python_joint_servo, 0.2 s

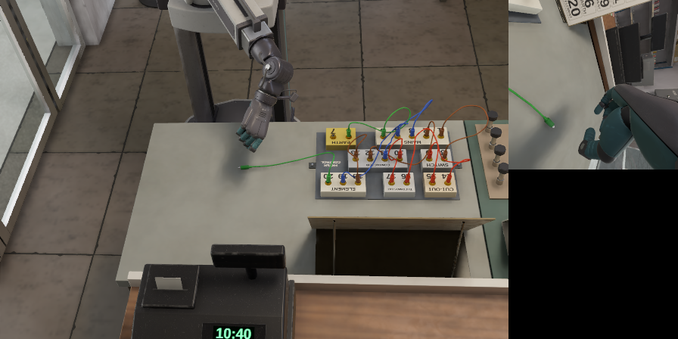R joints -33 80 33 -47 -67 30, 581 184 123, 1 -58 -81, 99 9 -5, 12, tips 17 26 104, 18 70 105, 6 36 87, -9 31 78, -18 32 70. Torso joints 696. Base. Camera 1809 494 1484, -63 -15 -76, -13 99 -9
arm.servo_j([-0.582, 1.392, 0.033, -0.823, -1.164, 0.519])
arm.gripper.move(0.012)
arm.move_thumb(0.017, 0.026, 0.104)
arm.move_index(0.018, 0.070, 0.105)
arm.move_middle(0.006, 0.036, 0.087)
arm.move_ring(-0.009, 0.031, 0.078)
arm.move_little(-0.018, 0.032, 0.070)
torso.move(0.696)
base.move(0.000, 0.000, 0.000)

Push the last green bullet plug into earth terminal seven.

arm.servo_j([-0.611, 1.290, 0.035, -1.002, -1.164, 0.618])
arm.move_thumb(0.017, 0.025, 0.104)
arm.move_index(0.018, 0.069, 0.105)
arm.move_ring(-0.009, 0.031, 0.077)
